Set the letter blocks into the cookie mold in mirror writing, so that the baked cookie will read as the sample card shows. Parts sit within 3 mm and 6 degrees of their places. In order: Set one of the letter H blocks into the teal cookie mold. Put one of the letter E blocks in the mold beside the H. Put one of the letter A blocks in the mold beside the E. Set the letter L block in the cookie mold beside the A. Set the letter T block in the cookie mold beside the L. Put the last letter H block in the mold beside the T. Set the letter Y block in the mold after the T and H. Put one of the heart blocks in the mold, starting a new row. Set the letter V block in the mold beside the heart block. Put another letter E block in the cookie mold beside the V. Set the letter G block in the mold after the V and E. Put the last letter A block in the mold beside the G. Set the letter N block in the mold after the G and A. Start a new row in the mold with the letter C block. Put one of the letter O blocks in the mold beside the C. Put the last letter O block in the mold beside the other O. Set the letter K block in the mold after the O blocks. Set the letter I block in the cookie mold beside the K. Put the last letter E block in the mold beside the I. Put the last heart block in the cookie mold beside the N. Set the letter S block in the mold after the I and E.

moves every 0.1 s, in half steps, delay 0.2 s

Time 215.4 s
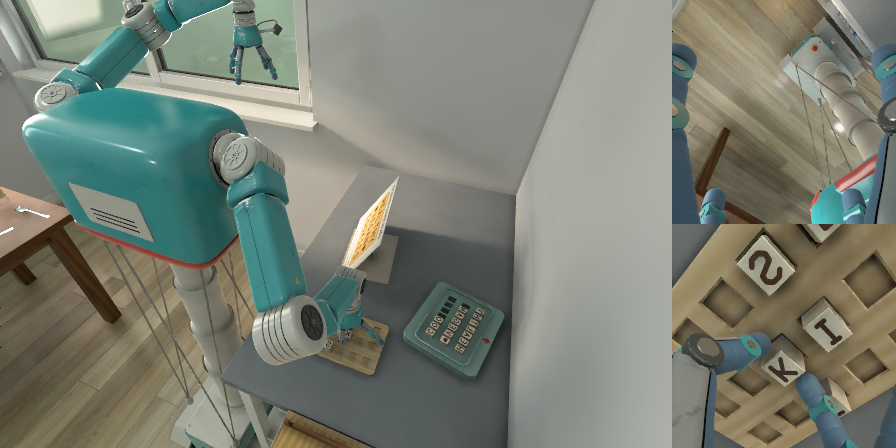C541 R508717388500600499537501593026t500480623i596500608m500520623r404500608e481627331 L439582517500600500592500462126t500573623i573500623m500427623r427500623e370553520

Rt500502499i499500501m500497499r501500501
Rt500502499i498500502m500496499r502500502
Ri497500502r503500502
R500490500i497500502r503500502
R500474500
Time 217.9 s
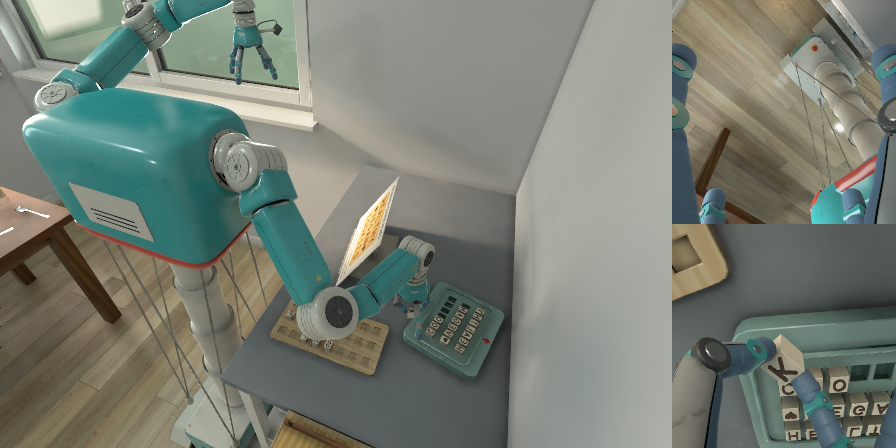C541 R554703398509600497600491500019t500484623i593500611m500516624r407500611e495642349 L439582517500600500592500462126t500573623i573500623m500427623r427500623e370553520

R559498513499538496500
R559498513499538496500
R555498512501538494500
R547500511501536494500
R537508508501536496500
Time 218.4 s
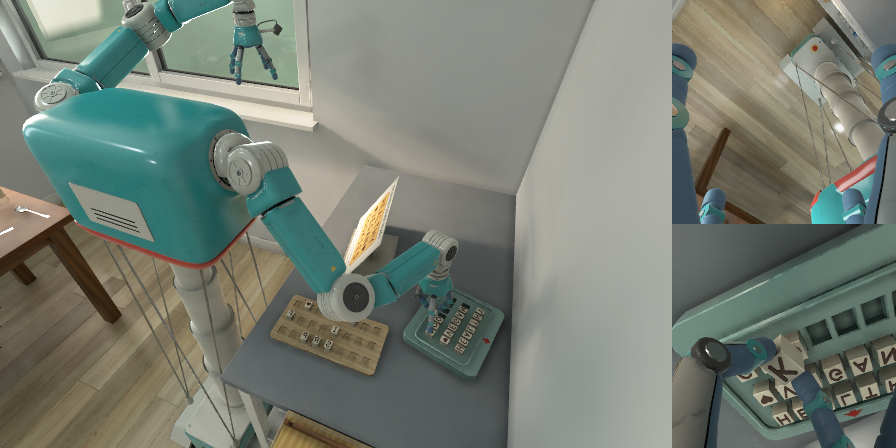C541 R570704401510599493593488466019t500484623i593500611m500516624r407500611e504646362 L439582517500600500592500462126t500573623i573500623m500427623r427500623e370553520

R526516504501538496500
R514524502501530496500
R504528501
R498524500
hold
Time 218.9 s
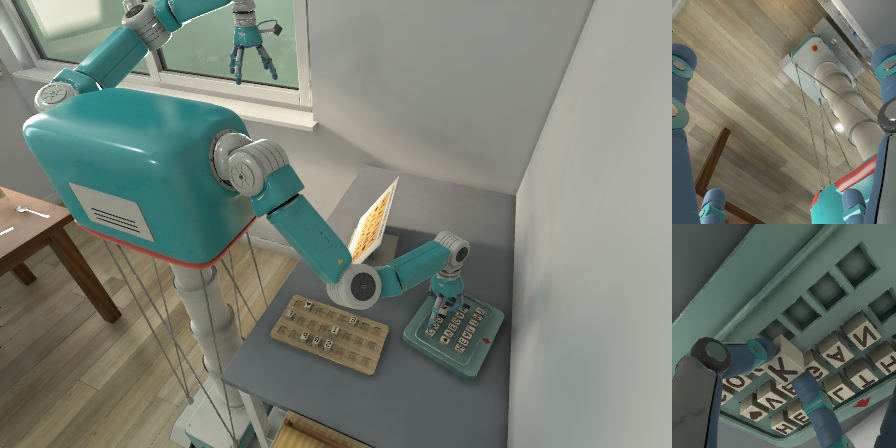C541 R578708403511599491578486439019t500484623i593500611m500516624r407500611e509648372 L439582517500600500592500462126t500573623i573500623m500427623r427500623e370553520

R498500498500500500500
hold
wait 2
R498506498
R498512498
R496510499502500502500
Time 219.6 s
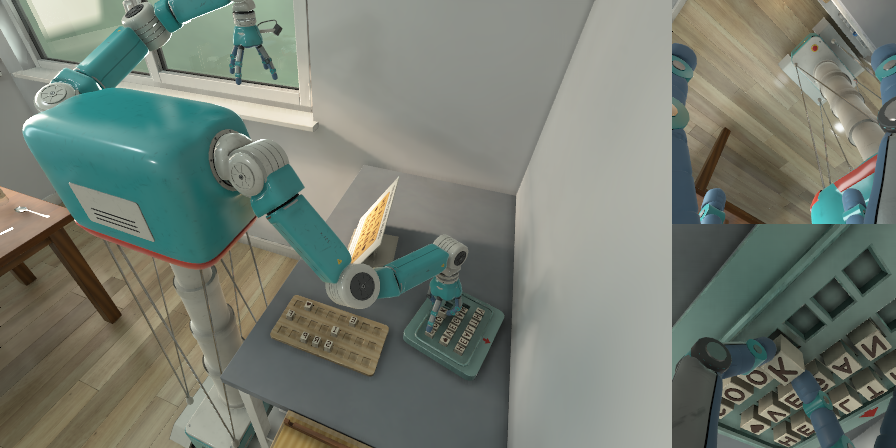C541 R577711403511599491578486439019t500484623i593500611m500516624r407500611e508649373 L439582517500600500592500462126t500573623i573500623m500427623r427500623e370553520

R498504502505500505500
R503506496510500514500
R507506495513500518500
R505502497510502514500
R500500498
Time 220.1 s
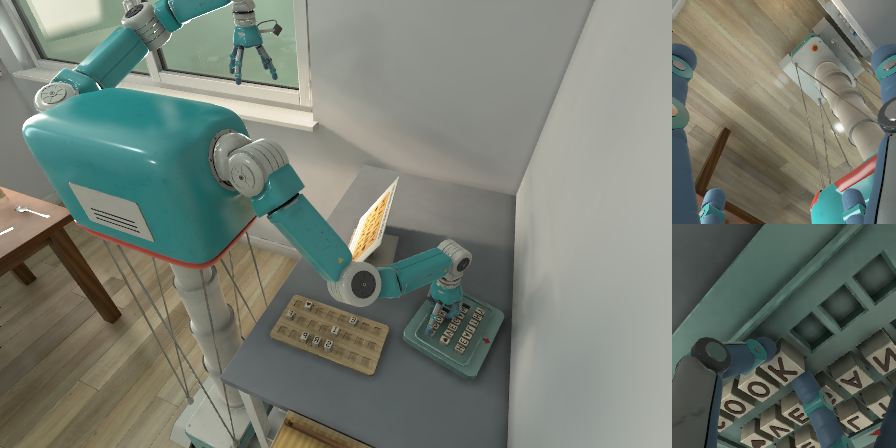C541 R577714403504600496579494439019t500484623i593500611m500516624r407500611e509649374 L439582517500600500592500462126t500573623i573500623m500427623r427500623e370553520

R500498498502500500500
hold
hold
hold
hold
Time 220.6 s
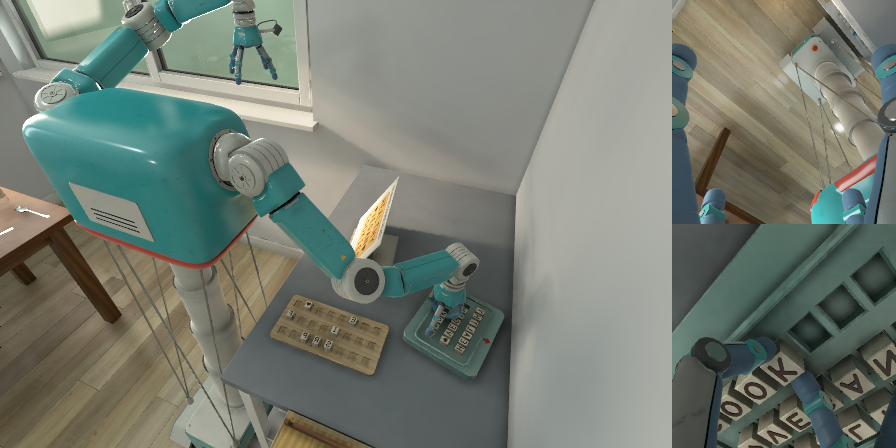C541 R578714403500600500579500438019t500484623i593500611m500516624r407500611e511648376 L439582517500600500592500462126t500573623i573500623m500427623r427500623e370553520

R498500498
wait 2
Rm500498499
Rt500501500m500499500
Rt500499500m500501500
Rt500498500m500502500
Rt500496500m500504500
Rt500496500m500504500
Rm500505500
Rt500499500
R500494498m500505501
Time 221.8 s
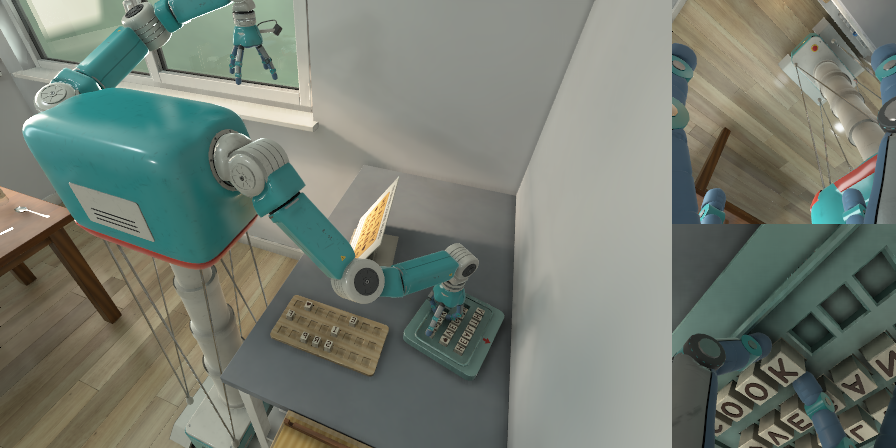C541 R577714402500600500578500438025t500479624i593500611m500518623r407500611e511648376 L439582517500600500592500462126t500573623i573500623m500427623r427500623e370553520

R500480498m500505501
R500466498500498500500m500505502
R492462499500484500500i501500499m500502501r499500499
R482468497500470502500i502500498m500499500r498500498
R469476493500462502500i503500498m500498499r497500498
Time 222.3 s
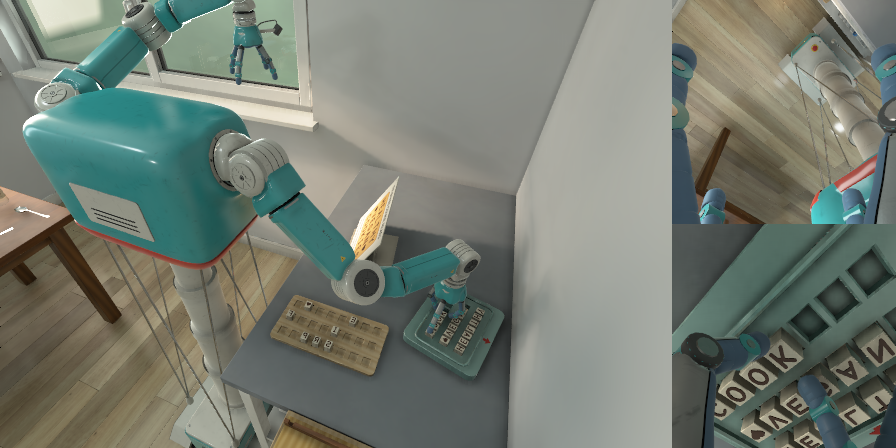C541 R577710402500600500580500440031t500479624i593500611m500523624r407500611e511647374 L439582517500600500592500462126t500573623i573500623m500427623r427500623e370553520

R457482492502462500500i502500499m500498499r498500499
R445490490502462500500m500498499r499500499
R437494489500462502500i501500500
R433498488500462502500r499500499
R433498490502462502500
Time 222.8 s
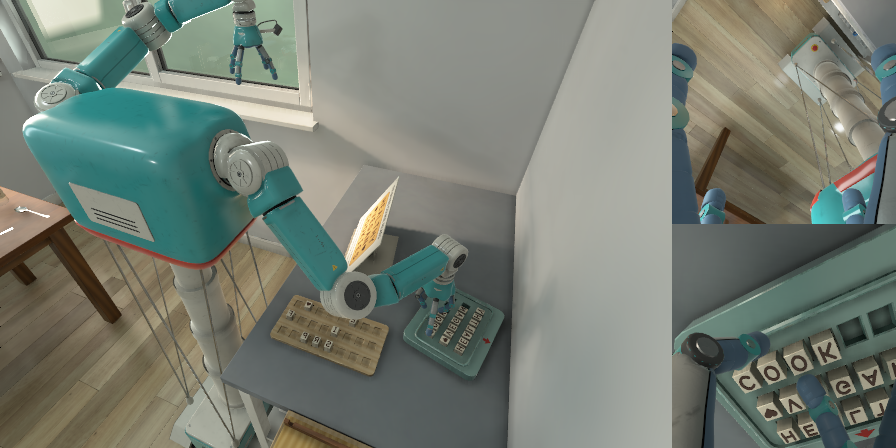C541 R565705400500600499596500474029t500479624i596500609m500521623r405500609e504646362 L439582517500600500592500462126t500573623i573500623m500427623r427500623e370553520

R433498488502462500500
R433498488500462500500
R433498488500462502500
R435498488502462502500i502500498
R435498488502464502500
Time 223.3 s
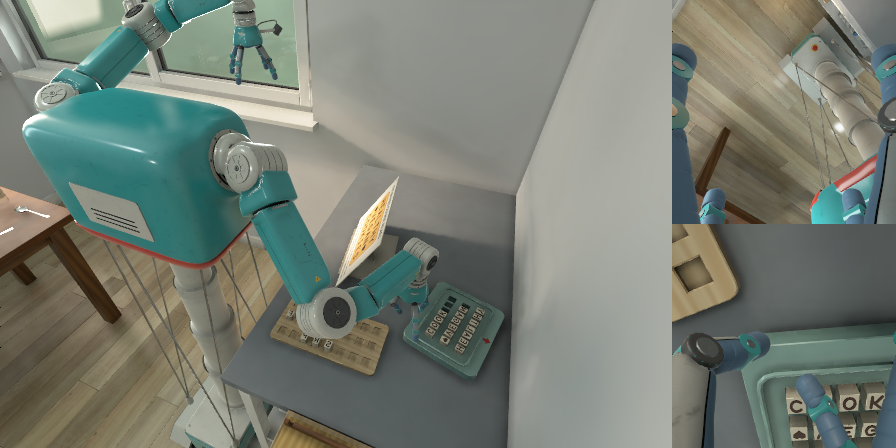C541 R547705397500600499600500509029t500479624i595500610m500521623r403500608e493644350 L439582517500600500592500462126t500573623i573500623m500427623r427500623e370553520

R433498490500464500500
R433498490500462500500
R433496488502462502500
R435496488502462502500
R435498488500462500500
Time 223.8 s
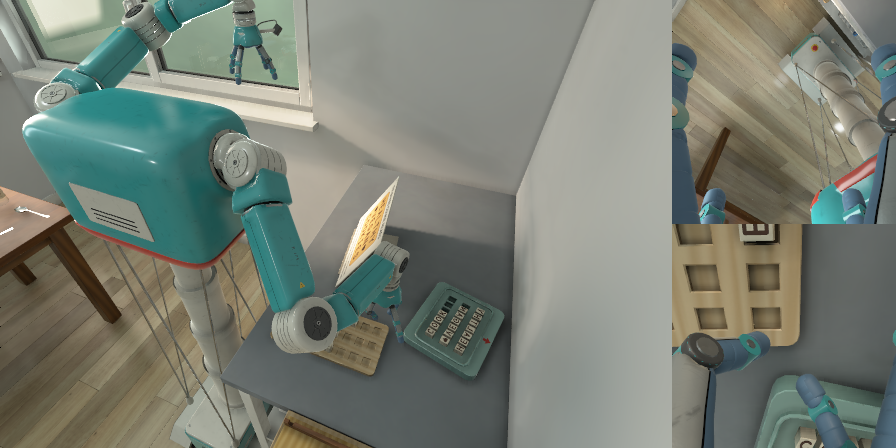C541 R531705395500600499592500540029t500479624i595500610m500521623r403500608e485640342 L439582517500600500592500462126t500573623i573500623m500427623r427500623e370553520

R433498488500462500500
R433498488500462502500
R433506490502462502500
R437516489502462500500
R441522489500462500500
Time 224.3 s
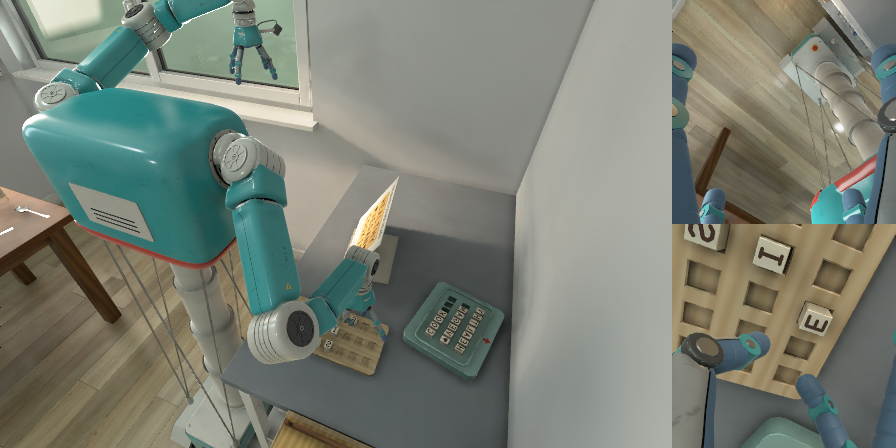C541 R513705392500600499572501569029t500479624i595500610m500521623r403500608e478632333 L439582517500600500592500462126t500573623i573500623m500427623r427500623e370553520

R451522491500462500500
R464522495500462500500
R478520497500466502500
R488514496500478502500
hold
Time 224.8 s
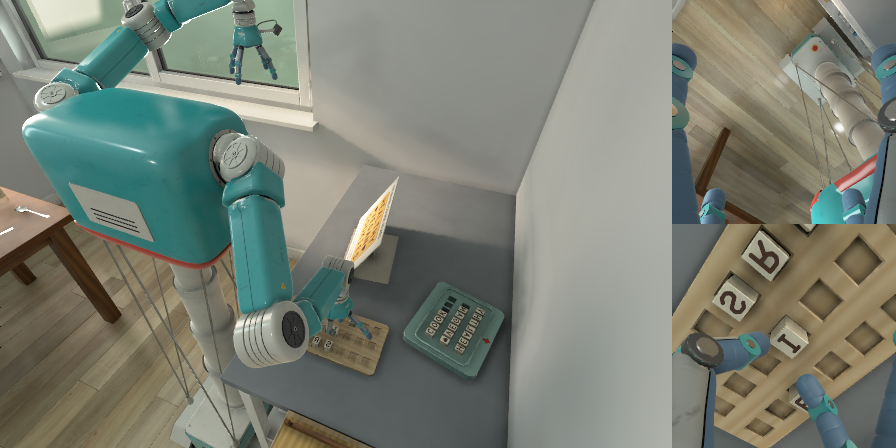C541 R501712390500600499544501590029t500479624i595500610m500521623r403500608e474628330 L439582517500600500592500462126t500573623i573500623m500427623r427500623e370553520

hold
hold
R499504504
R499512508
R499518506
R500518502
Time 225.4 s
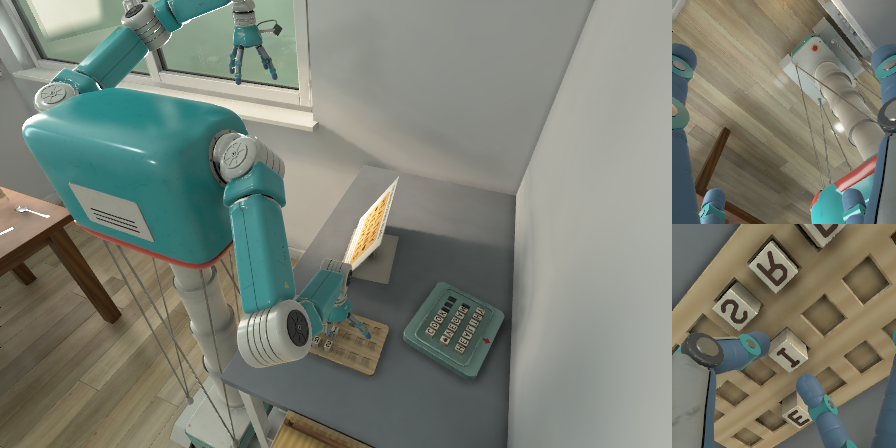C541 R500713390500600499538501593029t500479624i595500610m500521623r403500608e475628330 L439582517500600500592500462126t500573623i573500623m500427623r427500623e370553520

R500510498
hold
hold
Rt500505500i501500499m500496500
Rt500506500m500495500
Rm500495500
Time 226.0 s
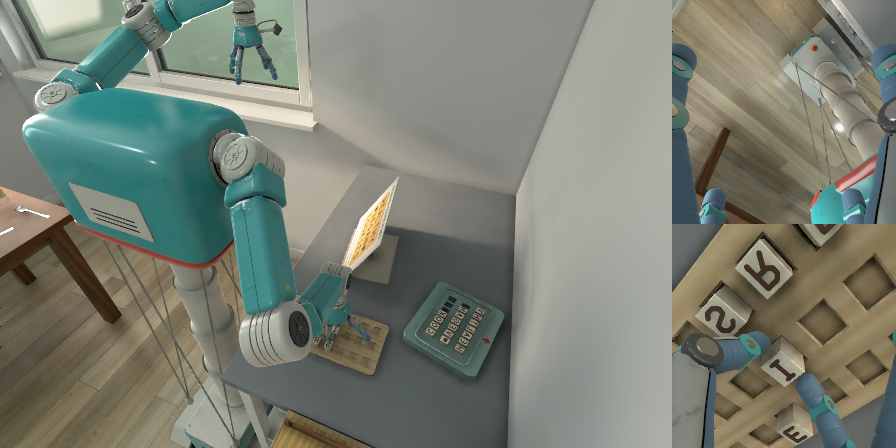C541 R500717391500600499538501592029t500479624i595500610m500521623r403500608e475630331 L439582517500600500592500462126t500573623i573500623m500427623r427500623e370553520

Rt500502499m500498499r501500501
R500496500t500502499i501500499m500498499r502500502
R500482500t500503499m500497499r503500503
R500466500500502500500
R508452501500516498500i501500499r502500502
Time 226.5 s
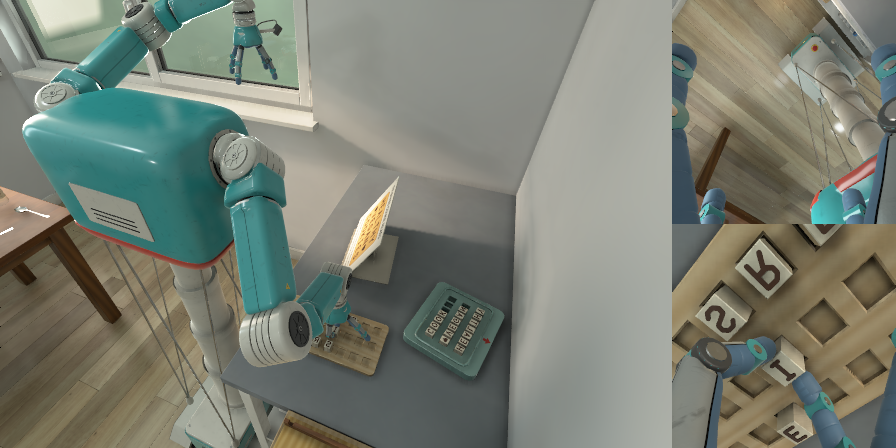C541 R500717391500600499538501592020t500484623i594500611m500517623r404500609e475630331 L439582517500600500592500462126t500573623i573500623m500427623r427500623e370553520

R516446502501530496500
R529458506501536496500i501500499r500500499
R543474508501538496500
R559482513501538496500
R567486514501538496500
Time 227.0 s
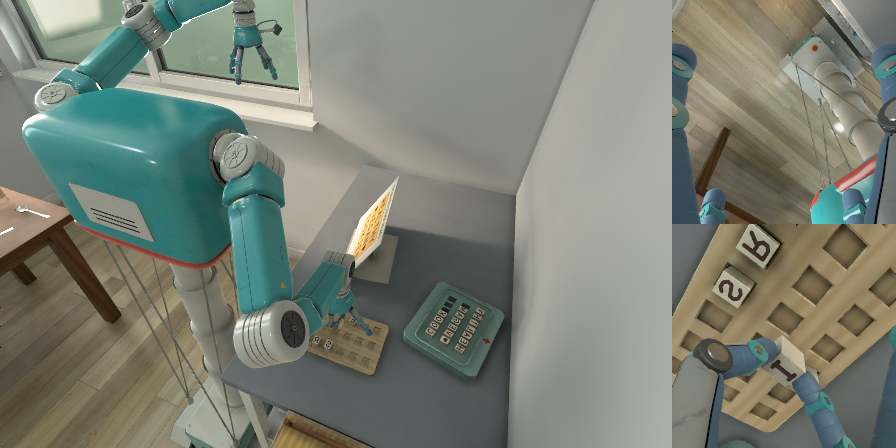C541 R503706391502600500554500584019t500485623i592500612m500517623r407500611e474628330 L439582517500600500592500462126t500573623i573500623m500427623r427500623e370553520

R569490514501538496500
R569496514501538496500
R569498514501538496500
R569498514501538496500
R569498514501538496500
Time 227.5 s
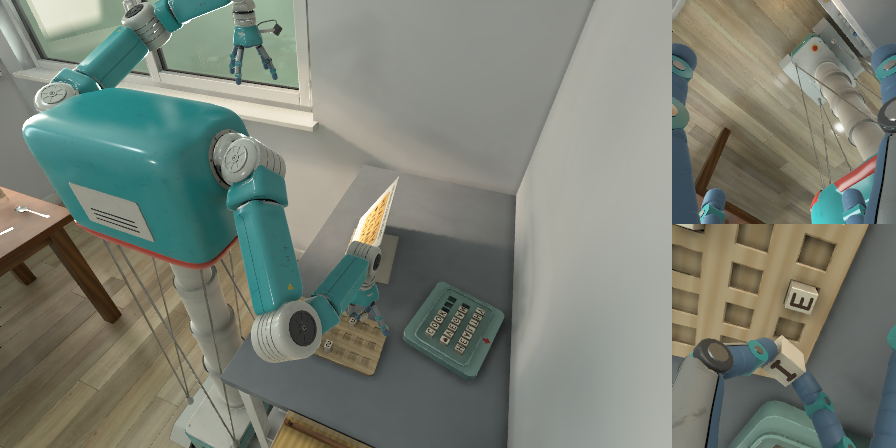C541 R520703395504600499580497560019t500485623i592500612m500517623r409500613e479635336 L439582517500600500592500462126t500573623i573500623m500427623r427500623e370553520

R569498514501538496500
R569498514501536496500
R569498514499536496500
R569500514499538494500
R569498514501538494500
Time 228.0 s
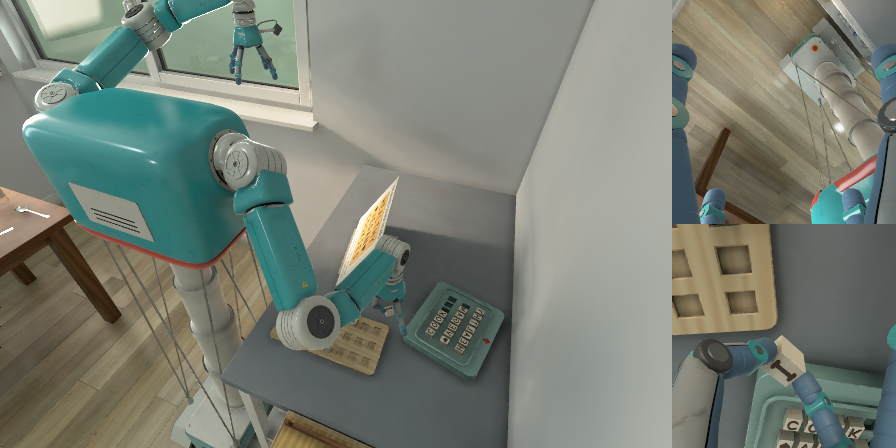C541 R539703399507600498596494528019t500485623i592500612m500517623r409500613e488643345 L439582517500600500592500462126t500573623i573500623m500427623r427500623e370553520

R569498514501538496500
R569498512501538496500
R569498514501538496500
R569498514501538494500
R569498514501538494500
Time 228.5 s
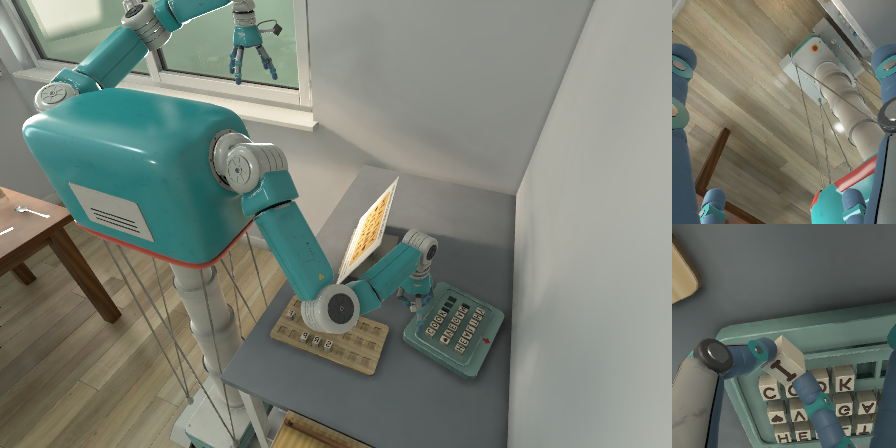C541 R558703403509600496599491493019t500485623i592500612m500517623r409500613e498648358 L439582517500600500592500462126t500573623i573500623m500427623r427500623e370553520

R569498512499536496500
R561498513499536496500
R551502510501538496500
R535512507501538494500
R521520505501534494500
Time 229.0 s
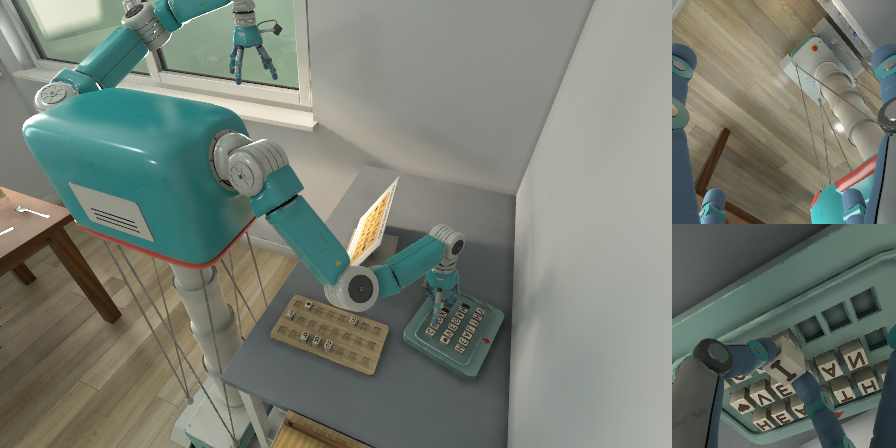C541 R576704407510599493591488460019t500485623i592500612m500517623r409500613e508648372 L439582517500600500592500462126t500573623i573500623m500427623r427500623e370553520

R510528501500522498500
R504528499
R498518498
R498504500
hold
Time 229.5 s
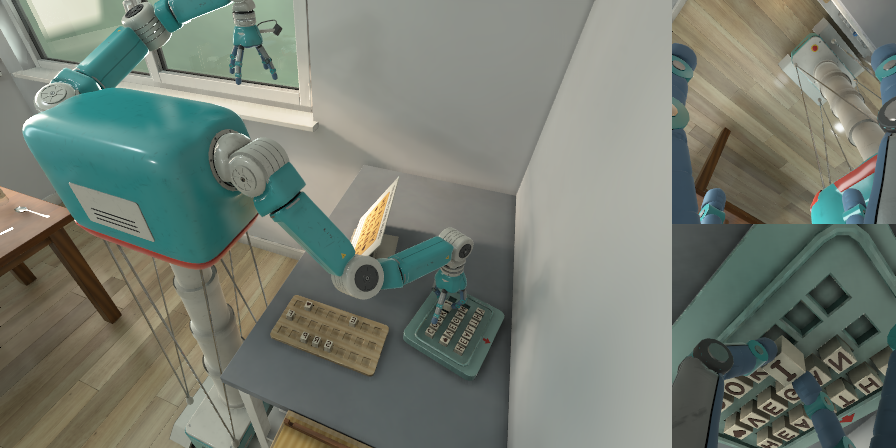C541 R582710408510599491578486439019t500485623i592500612m500517623r409500613e511649380 L439582517500600500592500462126t500573623i573500623m500427623r427500623e370553520

hold
hold
R496504497
R494510497502500500500
R494510497504500503500
R498506500505500507500
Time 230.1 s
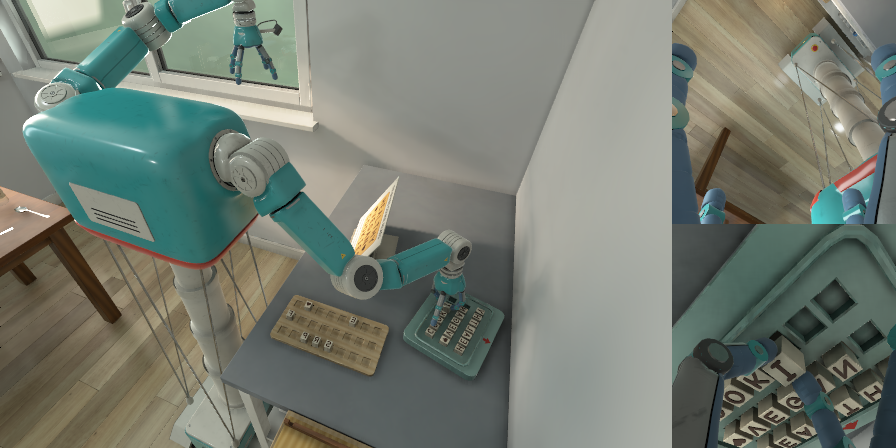C541 R581712408511599491578486439019t500485623i592500612m500517623r409500613e511650380 L439582517500600500592500462126t500573623i573500623m500427623r427500623e370553520

R502506498508500513500
R507506497514500516500
R505502497510500512500
hold
hold
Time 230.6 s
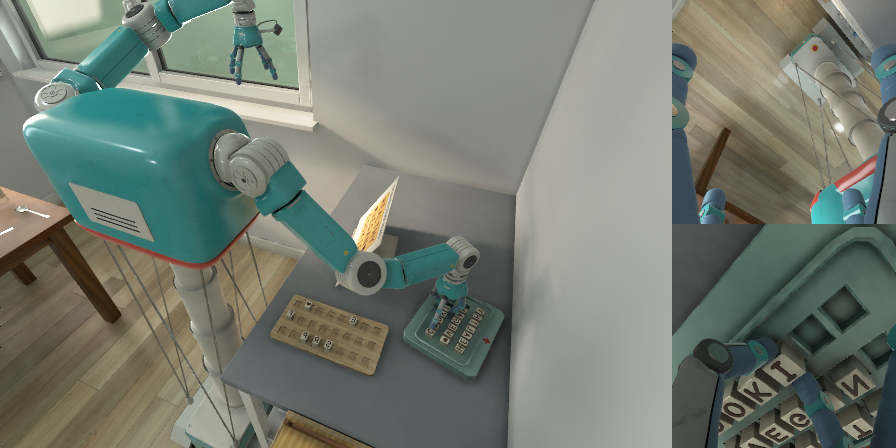C541 R581714408501600499579499438019t500485623i592500612m500517623r409500613e513649383 L439582517500600500592500462126t500573623i573500623m500427623r427500623e370553520

Rt500501500i502500499r497500498
Ri501500500m500499500r499500499
Rt500499500m500501500r501500500
Rt500498500m500502500r501500501
Rt500496500m500504500
Rt500496500m500504500
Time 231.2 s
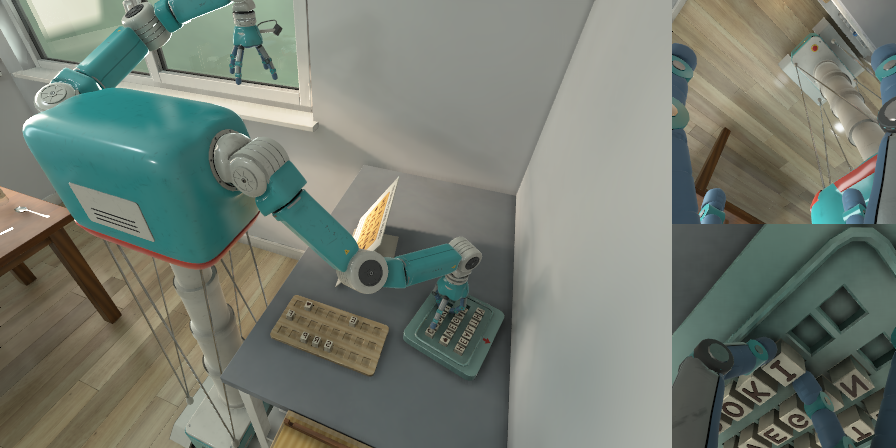C541 R581714408500600499579499438020t500484624i593500612m500518624r409500613e514648383 L439582517500600500592500462126t500573623i573500623m500427623r427500623e370553520

Ri502500498m500502500r498500499
Ri503500497r497500498
R500496498
R500482498
R498466498500498500500
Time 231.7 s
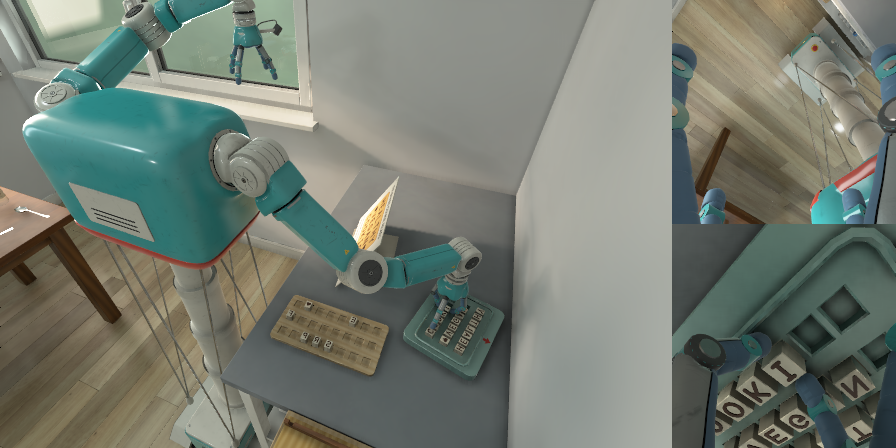C541 R581714408500600499579499438028t500480624i591500613m500521623r408500613e514648383 L439582517500600500592500462126t500573623i573500623m500427623r427500623e370553520

R492462499500486502500r498500498
R486466498502470502500r498500498
R475474494502462500500r498500498
R463482492500462500500
R449490492500462502500r499500499
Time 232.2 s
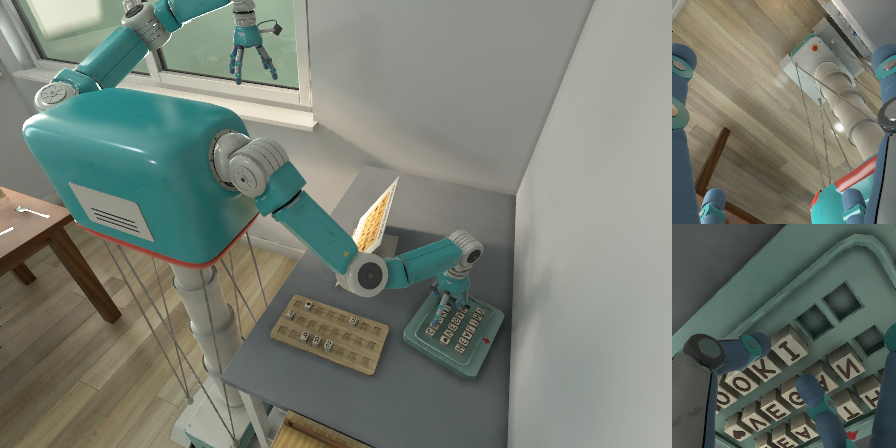C541 R580707408500600499585500447028t500479624i591500613m500521623r406500610e513647379 L439582517500600500592500462126t500573623i573500623m500427623r427500623e370553520

R443496491502462502500
R441498491502462500500
R443498491500462500500
R441498491500462502500
R441498491502462502500
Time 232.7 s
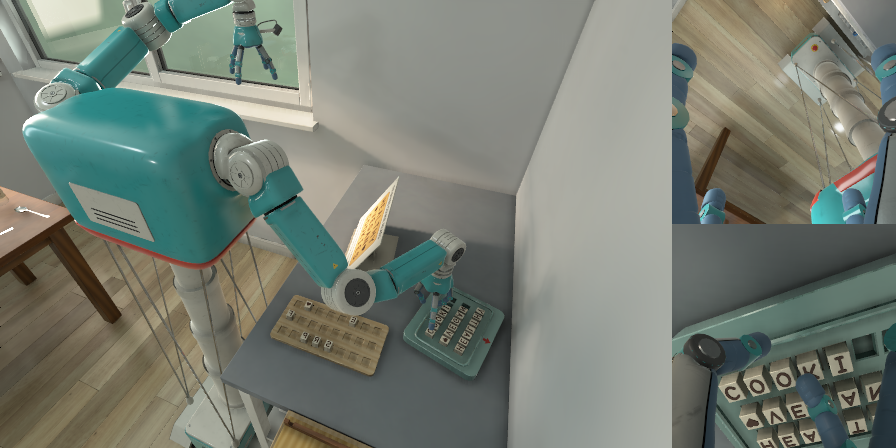C541 R565705405501600499599499484028t500479624i591500613m500521623r404500609e503649365 L439582517500600500592500462126t500573623i573500623m500427623r427500623e370553520

R443498491502464502500
R443498491500464502500
R441498491500462500500
R441496491502462500500
R441496489502462502500
